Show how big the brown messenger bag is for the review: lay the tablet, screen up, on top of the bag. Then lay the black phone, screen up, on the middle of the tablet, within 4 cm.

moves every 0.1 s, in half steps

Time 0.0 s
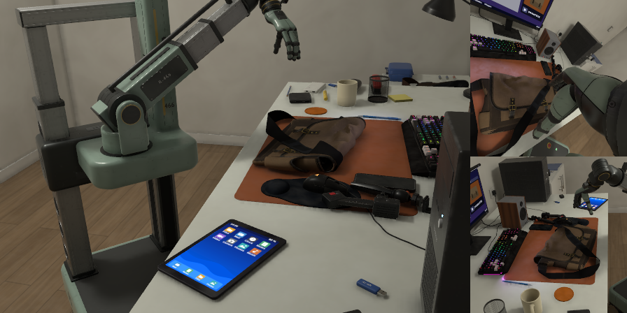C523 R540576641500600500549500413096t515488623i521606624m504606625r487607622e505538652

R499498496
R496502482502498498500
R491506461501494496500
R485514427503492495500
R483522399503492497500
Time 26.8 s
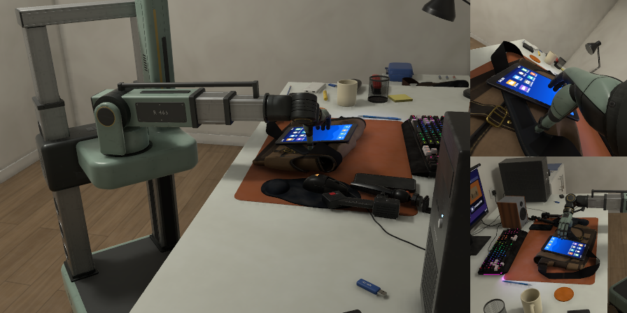C523 R559635600514594531539466586088t515496625i521599625m504599625r487600621e521599565

R496484493483500508500
R498470498481500508500
R500454502481500508500
R501446504481500508500
R501452504487500505500
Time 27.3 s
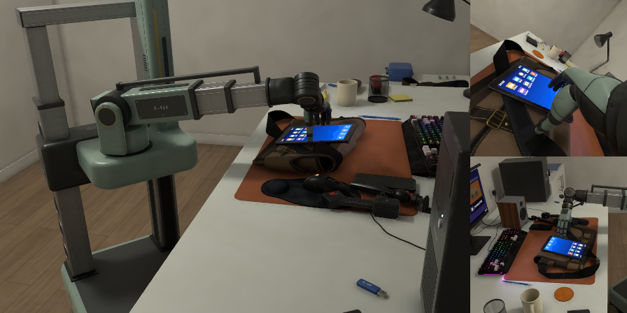C523 R559628599508598519541480589089t515494624i521599625m504599625r487600621e523589569

R501464504491500504500
R500478502
hold
hold
hold
hold
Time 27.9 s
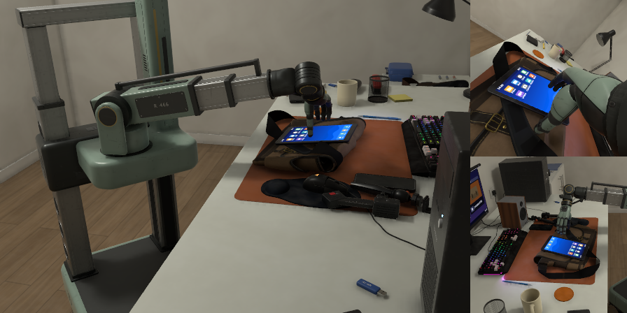C523 R559625600507599516541483590089t515494624i521599625m504599625r487600621e524583571

R509484484501504494500
R519472465498508490500
R539466436496508491500
R554474414492506494500
R569484396489502496500
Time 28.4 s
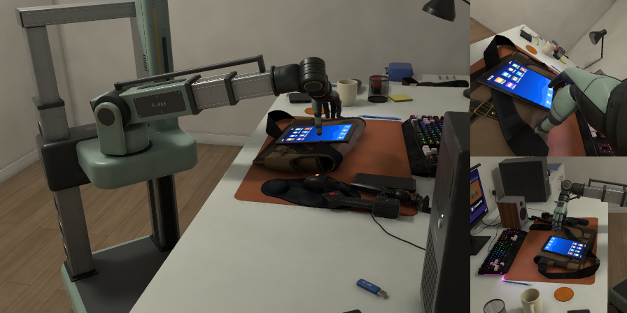C523 R565620591512598513543483588089t515494624i521599625m504599625r487600621e526580565

R573494389485500499500
R576500384485498499500
R576504384484498502500
R576508384486498501500
R577516386486498503500
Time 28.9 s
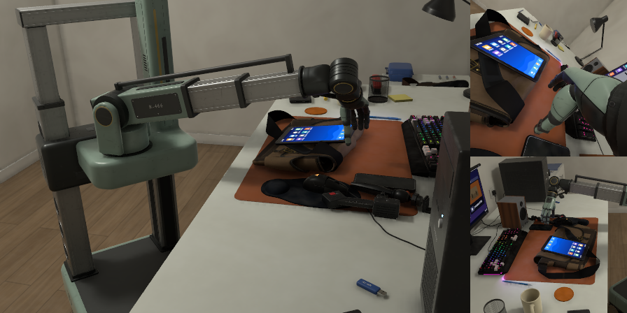C523 R581620567512599503543492590089t515494624i521599625m504599625r487600621e543577547

R570524394489496505500
R562532404491496506500
R555536416493494506500
R549540425495496507500
R540536442499494506500
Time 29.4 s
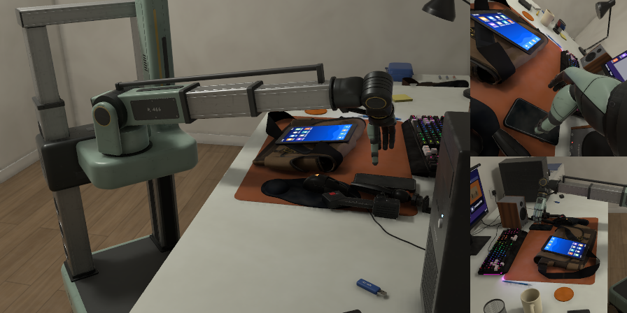C523 R595628546507600498539499592089t515494624i521599625m504599625r487600621e560580531

R529528456502494508500
R518518471502492510500
R510512481503492512500
hold
R501500496501496504500
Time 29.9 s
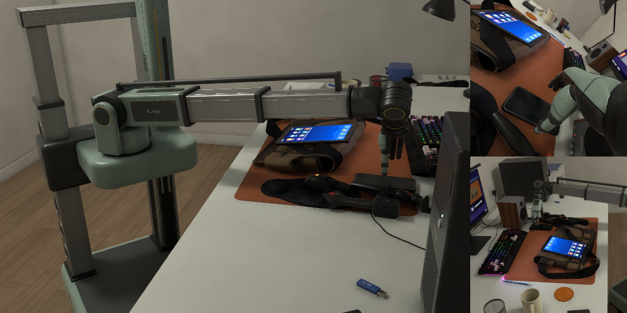C523 R598632541500600500535500594089t515494624i521599625m504599625r487600621e569584524

R500498498500498502500
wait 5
R498498500
hold
hold
R500516498500500498500
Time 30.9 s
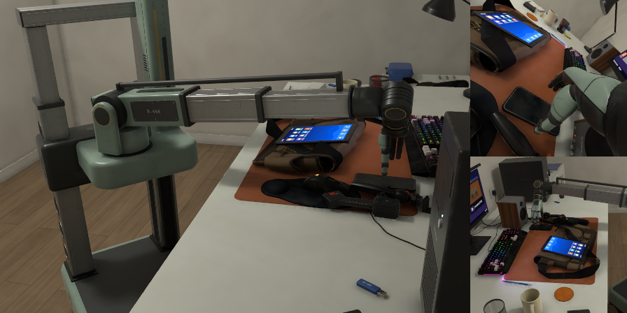C523 R598632541500600500534500594089t515494624i521599625m504599625r487600621e569584524

R499534494
R500548492
R500548492
R499542496
R500534498500498500500
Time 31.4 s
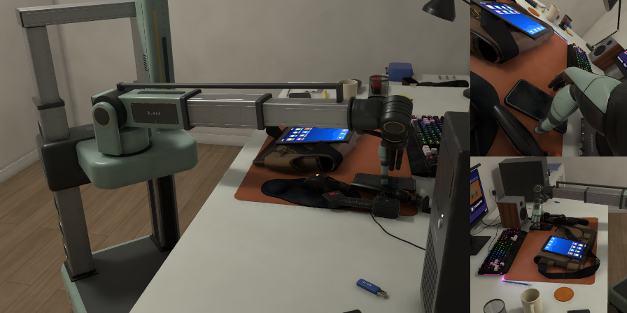C523 R598641540500600500534500594089t515494624i521599625m504599625r487600621e569592523

R498524498
R500516498
R498508498
hold
hold
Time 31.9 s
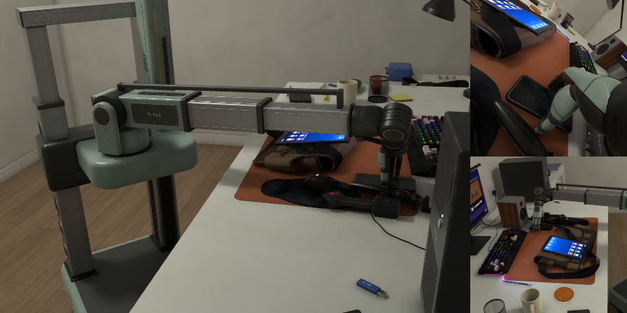C523 R598645540500600500533500594090t515494624i521599625m504599625r487600621e570595523

Rt500502500i500498500m500498500r500497500
Rt500506500i500495500m500494500r500494500
Rt500509500i500492500m500491500r500491500
R500498498t500510500i500490500m500489500r500490500
Rt500510500i500490500m500489500r500489500
Rt500505500i500501500m500495500r500494500
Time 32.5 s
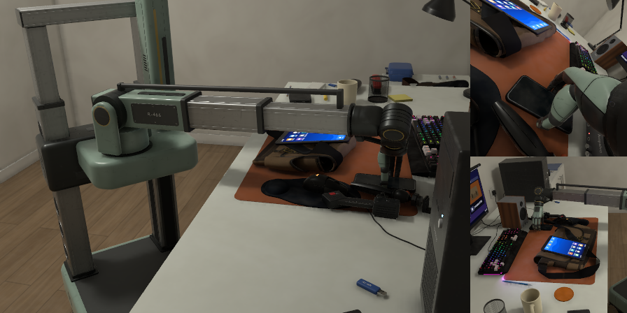C523 R598645540500600500533500594069t515504624i521588625m504588625r487587621e570595523

Rt500508500i500498500m500499500r500499500
Rt501523499i500490500m500496500r500498500
Rt501536495i499481499m500492499r500496500
Rt502538494i499480499m500490499r500495500
Rt502538493i499478498m500487498r501494500
Ri500478498
R500496500t501538493
R498480500
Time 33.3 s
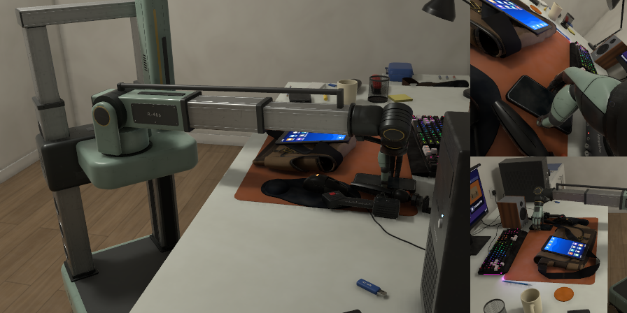C523 R598644540500600499533500594066t516507625i521588625m504588625r488587621e570595523

R498458498499502496500
R498436498499504494500
R496422499498506492500
R498426500498506492500
R498438500499506494500
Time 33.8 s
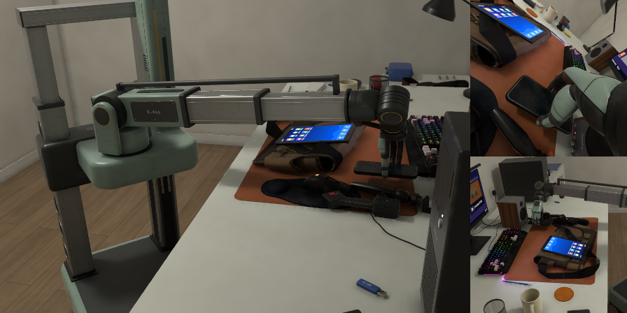C523 R598633540504600498536500593066t516507625i521588625m504588625r488587621e567585524

R498460498
hold
hold
hold
hold
R490484519499502496500
